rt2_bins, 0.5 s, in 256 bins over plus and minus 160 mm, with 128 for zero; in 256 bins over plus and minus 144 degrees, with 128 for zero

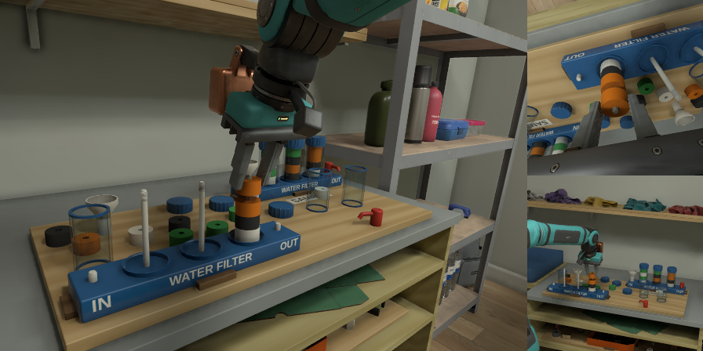R 502 -133 140, 37 -3 -93, 9 100 0, 35. Camera 144 185 267, 70 -67 -25, -68 -73 5

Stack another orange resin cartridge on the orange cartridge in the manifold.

0 128 128 125 128 128 128 187
